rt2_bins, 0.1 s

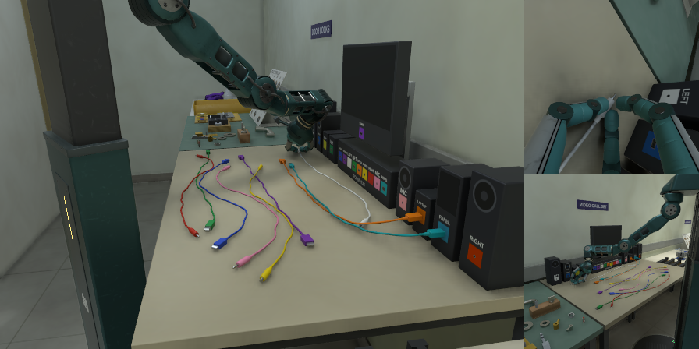R 649 161 870, 48 55 -68, 88 -30 37, 8, tips 0 -13 151, 13 8 152, -8 5 150. Base. Camera -306 -850 1210, 58 75 -30, 79 -62 -3

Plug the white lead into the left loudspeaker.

0 128 128 130 128 128 128 252 128 128 128 128 128 128 128 128 128 128 128 128
